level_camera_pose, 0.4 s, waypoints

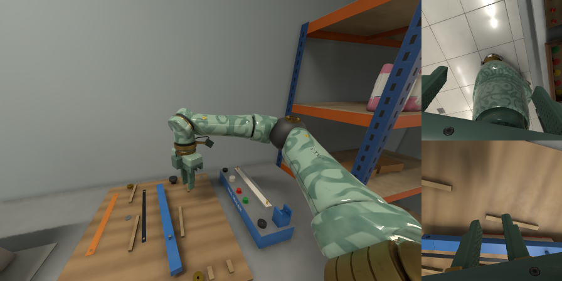R -78 307 406, 0 100 0, 67 0 -74, 27. L -369 361 -223, 6 100 -5, 25 3 97, 110. Base. Head -46 20. Camera 424, 0 35 94, 100 0 0
R480577351500600500567500426027 L408590194506600495525503597110 B500500500 E500500

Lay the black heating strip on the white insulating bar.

R470579345500600500592500462025
